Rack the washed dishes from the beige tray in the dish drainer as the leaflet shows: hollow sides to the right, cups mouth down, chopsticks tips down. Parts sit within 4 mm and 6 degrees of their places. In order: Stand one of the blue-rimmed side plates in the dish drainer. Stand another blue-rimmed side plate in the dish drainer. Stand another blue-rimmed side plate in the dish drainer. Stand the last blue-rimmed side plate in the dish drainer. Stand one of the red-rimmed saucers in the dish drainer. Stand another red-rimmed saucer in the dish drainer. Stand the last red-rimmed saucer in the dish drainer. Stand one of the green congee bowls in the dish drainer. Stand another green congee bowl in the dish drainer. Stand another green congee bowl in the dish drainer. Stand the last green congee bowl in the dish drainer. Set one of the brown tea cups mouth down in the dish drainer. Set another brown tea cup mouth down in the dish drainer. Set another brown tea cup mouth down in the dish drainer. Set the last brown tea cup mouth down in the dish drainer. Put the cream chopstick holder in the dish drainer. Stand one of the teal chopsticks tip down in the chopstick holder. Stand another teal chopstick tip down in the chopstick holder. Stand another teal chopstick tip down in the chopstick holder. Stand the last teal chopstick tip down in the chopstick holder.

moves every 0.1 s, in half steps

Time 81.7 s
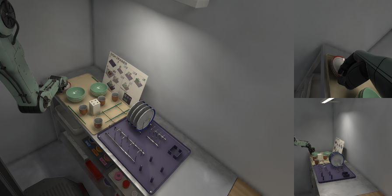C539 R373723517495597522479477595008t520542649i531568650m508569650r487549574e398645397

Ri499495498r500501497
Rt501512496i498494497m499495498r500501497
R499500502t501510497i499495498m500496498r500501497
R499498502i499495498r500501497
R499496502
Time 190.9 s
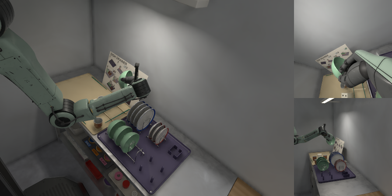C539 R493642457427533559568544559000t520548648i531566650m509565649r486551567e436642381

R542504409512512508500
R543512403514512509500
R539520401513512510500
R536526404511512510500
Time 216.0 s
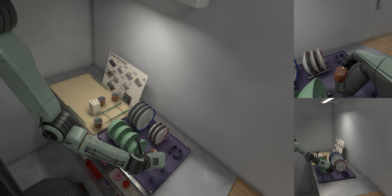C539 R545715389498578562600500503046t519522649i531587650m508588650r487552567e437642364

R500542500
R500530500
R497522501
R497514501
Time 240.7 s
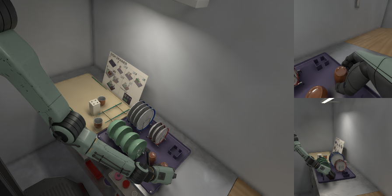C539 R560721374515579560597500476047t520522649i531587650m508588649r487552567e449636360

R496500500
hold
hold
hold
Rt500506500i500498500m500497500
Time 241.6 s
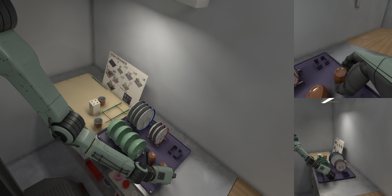C539 R560721374514579560597500476050t520520649i531589650m508589649r487552567e448637360

Rt500499500m500502500
Rt500495500i500505500m500505500r500500501
Rt500495500i500507500m500507500r500498505
Rt500497500r500499506
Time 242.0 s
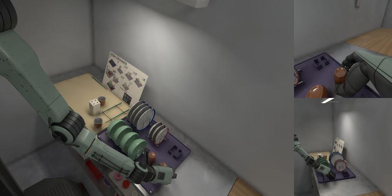C539 R560721374514579560597500476060t520515649i531595650m508595650r487551570e448637360

Rr500499506
Rr500499506
Rr500498505
Rr500498505
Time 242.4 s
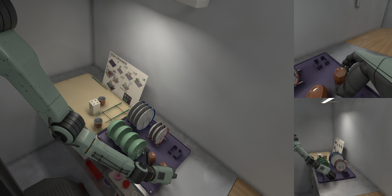C539 R560721374514579560597500476062t520515649i531596650m508596650r487549578e448637360

hold
hold
hold
R500496500t500499500i500502500m501502500
R500490496
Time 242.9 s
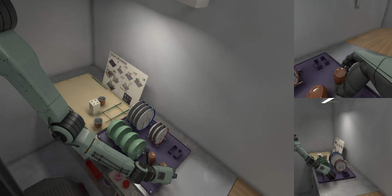C539 R560720374514579560597500476063t520515649i531597650m508597650r487548580e448637361

R497482492i500502500m500502500
R494474489
R495462482
R497450479
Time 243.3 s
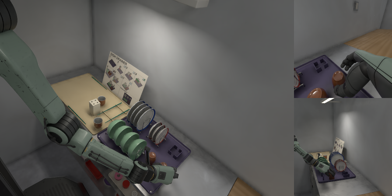C539 R559713371515579560597500476065t520514649i531598650m508599650r487548580e444639360

R494452480
R496462485
R498476490
R500490496
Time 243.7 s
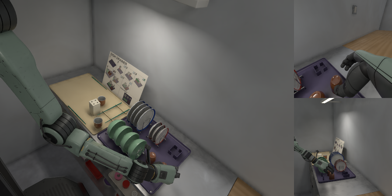C539 R558706368515579560597500476065t520514649i531598650m508599650r487548580e440640360

hold
hold
hold
R492484516496498500500t500499500
R484468534488498501500t500498500i500501500m500501500
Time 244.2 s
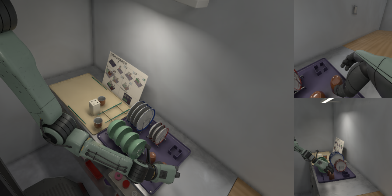C539 R558705369514580559597500477065t520514649i531598650m508599650r487548580e439641361

R474458552484498501500
R467450562479496501500t500499500
R460446572477496502500t500499500i500501500m500501500
R454444580474496503500t499500500
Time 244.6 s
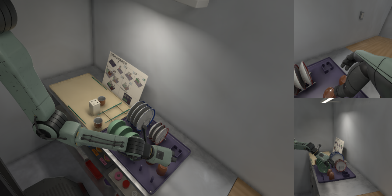C539 R550694382512588546598497479068t520513649i531599650m508600649r487548580e428645368

R446446587471494504500t500498500i500502500m500502500
R440450591469492505500t499500500i500501500m500500501
R435458591469494505500t500498500i500502500m500502500
R434468586469494505500
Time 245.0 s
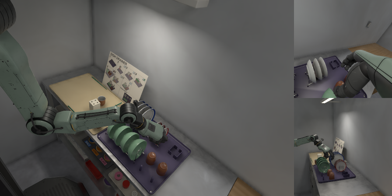C539 R537683400509597524598495483070t519512649i531601650m508601650r487548580e418647374

R433476582471494504500t500498500i500502500m500502500
R436484576473494505500
R441492565476494504500m500501500
R450498552480494504500t500499500
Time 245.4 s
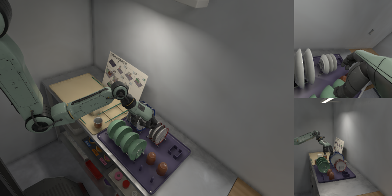C539 R523679415507600503599494487073t519510649i531603650m508603650r487548580e414647377

R451502548482496505500t500499500i500501500m500501500
R441506556477496507500
R428512564472494507500
R420520567471494504500
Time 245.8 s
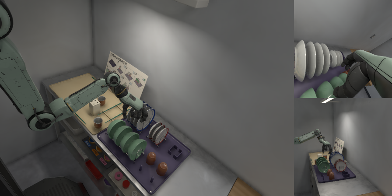C539 R509680426504599486599495491075t519509649i531603650m508603650r487548580e413647380

R416526567471494506500
R412534565469494505500
R409542563469494505500
R407552558468494507500
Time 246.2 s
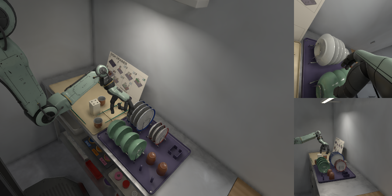C539 R490687439503593463600495496075t519509649i531603650m508603650r487548580e411647386

R407558554468496507500
R408564550471496506500
R413566545472496507500
R422562534477496507500
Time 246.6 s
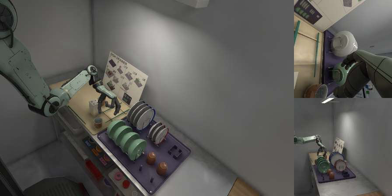C539 R469700449503582442600497500075t519509649i531603650m508603650r487548580e411644398

R437554526482496505500
R457540517487498505500
R473526512491500505500
R487512505
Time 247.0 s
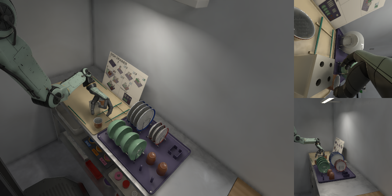C539 R459709453502574433600499502075t519509649i531603650m508603650r487548580e410642406

hold
hold
R501516489m500499500
R500532480t500503500i500499500
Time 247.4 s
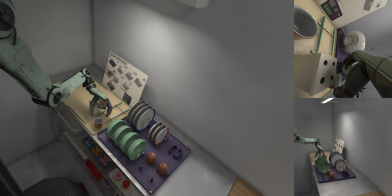C539 R458711452501574433600500502075t519509649i531603650m508603650r487548580e410642406

R500540476t501507500i499497500m500497500r500500498
R500540476t500503500i500497500r500501500
R499534478t500501500i500499500r500500501
R498526481t500504500i500497500m500497500r500500499
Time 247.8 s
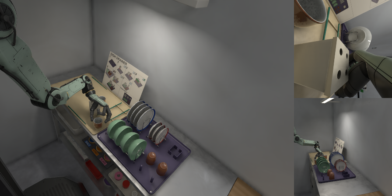C539 R458719447501574433600500502068t520513649i531601650m508601650r487549580e409643404

R499522484t500501500r500499500
R501516487t500502500i500499500
R501508494t500506500i500497500m500496500r500500498
Rt500499500i500499500m500499500r500501501
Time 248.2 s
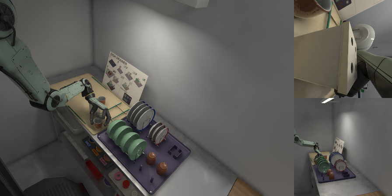C539 R458723445501574433600500502062t520517649i531598650m508598650r487548579e409643402

hold
R500500500t499500500i500498500m500498500r500500502
Rt500504500i500495500m500495500
hold
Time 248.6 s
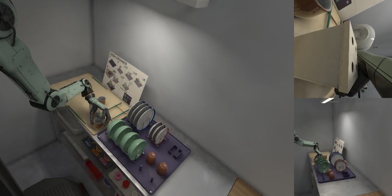C539 R458723445501574433600500502058t519517649i531595650m508595650r487548580e409643402

Rt500504500i500495500m500495500
Rt500504500i500495500m500495500
Rt500504500i500495500m500495500
Rt500499500i500495500m500495500
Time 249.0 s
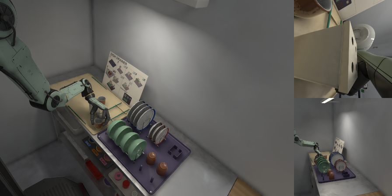C539 R458723445501574433600500502049t520521649i531589650m508589650r487548580e409643402

Rt500501500i500499500m500499500
Rt500505499i500498499m500498499r500500499
Rt501511498i500498499m500498498r500500496
Rt501512498i500496499m500496498
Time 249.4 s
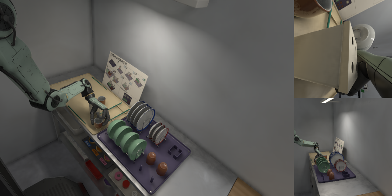C539 R458723445501574433600500502048t520521649i531588650m508588650r487548579e409643402

Rm500495499r500500496
Ri499494499m500494499r500500497
Rt500509499r500500497
Rr500500497
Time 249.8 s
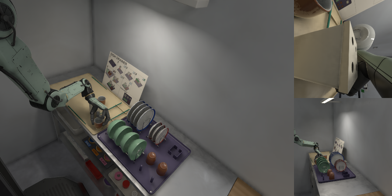C539 R458723445501574433600500502047t520522648i531588650m508588650r487548574e409643402

R500496500r500501497
R500478500502498501500
R497458501505496504500t500510499r500501497
R494450504511490510500
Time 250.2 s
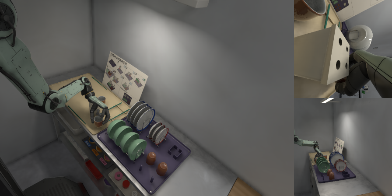C539 R458718445501576435600502504047t520522648i531588650m508588650r487550571e408644398

R491450505516486512500r500501497
R490450507517486515500
R484452510518484517500
R479454517521482516500r500501499
